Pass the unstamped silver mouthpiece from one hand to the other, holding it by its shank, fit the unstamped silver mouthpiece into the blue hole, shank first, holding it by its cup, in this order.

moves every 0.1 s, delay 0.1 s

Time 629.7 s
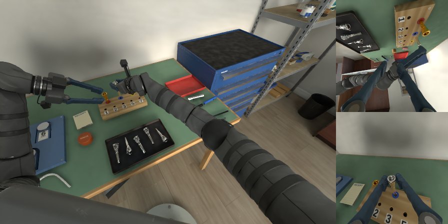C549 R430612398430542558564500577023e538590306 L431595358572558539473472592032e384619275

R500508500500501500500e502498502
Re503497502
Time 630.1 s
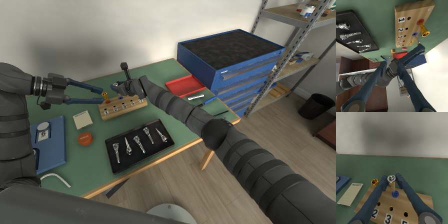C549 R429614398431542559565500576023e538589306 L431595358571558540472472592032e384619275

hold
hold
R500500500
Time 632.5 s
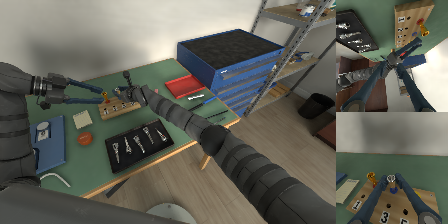C549 R430623398430538561565497576023e537594303 L431595358571558540472472592032e384619275

hold
hold
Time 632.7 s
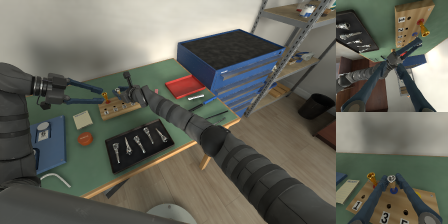C549 R429623398430538561565497576023e537594303 L431595358571558540472472592032e384619275

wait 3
R500500500499500500523
hold
hold
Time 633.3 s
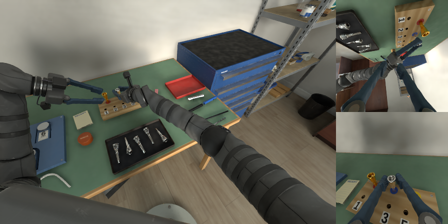C549 R430623398430538560565498576023e537594303 L431595358571558540472472592032e384619275

hold
hold
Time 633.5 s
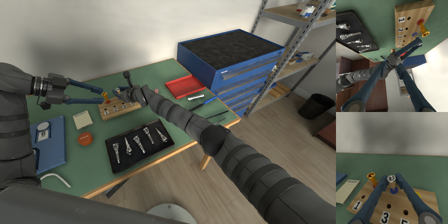C549 R430623398430539560565498576039e537594303 L431595358571558540472472592032e384619275

hold
R501500500
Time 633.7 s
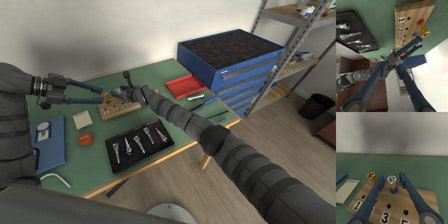C549 R430623398430539560565498576046e537594303 L431595358571558540472472592032e384619275

R505497496
R510492492
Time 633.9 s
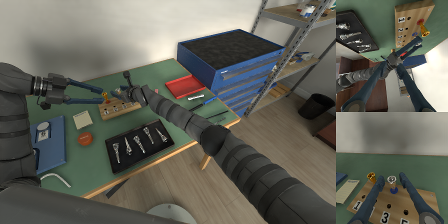C549 R430622398430539560565498576046e538594303 L431595358571558540472472592032e384619275

R519486484
R526481478
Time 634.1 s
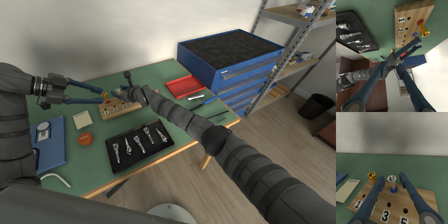C549 R431621397430539560565498576046e542596303 L431595358571558540472472592032e384619275

R532479473
R535480470
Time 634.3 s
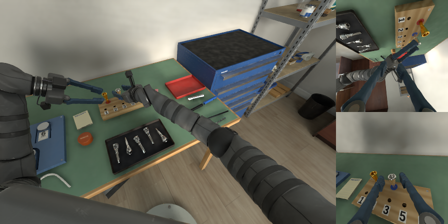C549 R436618393430539560565498576046e549599303 L431595358571558540472472592032e384619275

R535483470
R533485472
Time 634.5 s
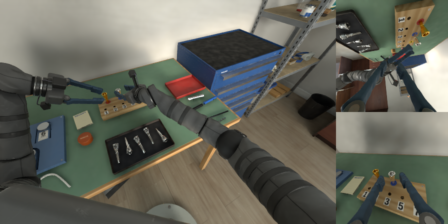C549 R440616389430539560565498576046e553600302 L431595358571558540472472592032e384619275

R527489477
R520492482
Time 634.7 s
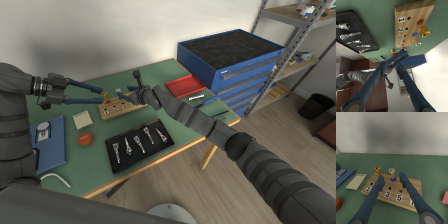C549 R445613385430539561565498576046e560602301 L431595358571558540472472592032e384619275

R512495489
hold
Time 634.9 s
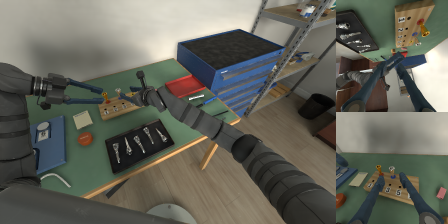C549 R450611381430539560565498576046e566604300 L431595358571558540472472592032e384619275

hold
hold
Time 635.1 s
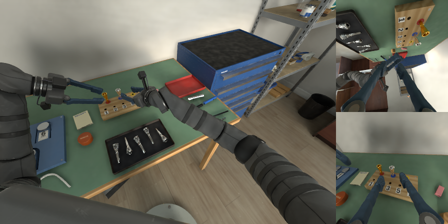C549 R451611380430539560565498576046e567604300 L431595358571558540472472592032e384619275

R500500499
hold
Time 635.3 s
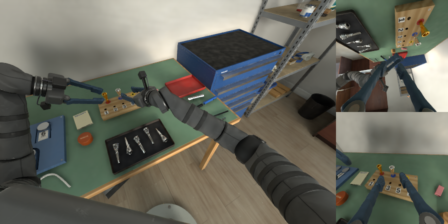C549 R451611380430539560565498576046e567604300 L431595358571558540472472592032e384619275

hold
hold
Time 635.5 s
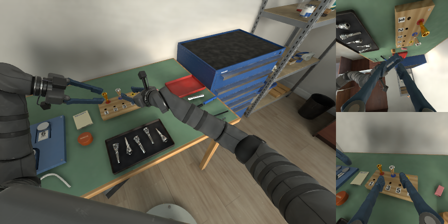C549 R451611380430539560565498576046e567604300 L431595358571558540472472592032e384619275

hold
hold
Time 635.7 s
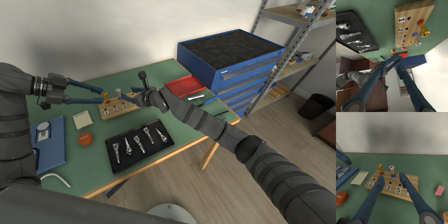C549 R451611380430539560565498576046e567604300 L431595358571558540472472592032e384619275

hold
hold
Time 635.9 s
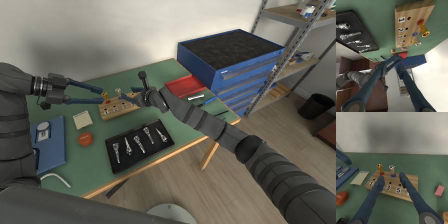C549 R451611380430539560565498576046e567604300 L431595358571558540472472592032e384619275

done
